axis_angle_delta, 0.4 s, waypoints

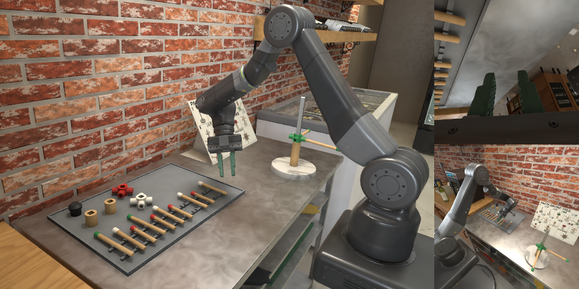R 519 -14 137, -43 41 -80, -83 -53 18, 26. Base. Camera 18 759 577, 54 -76 -35, -81 -59 5

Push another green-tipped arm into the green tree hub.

position: 3.2 10.6 -2.3; rotation: 0.18 -0.05 0.98 24.5
base: 0.0 0.0 0.0
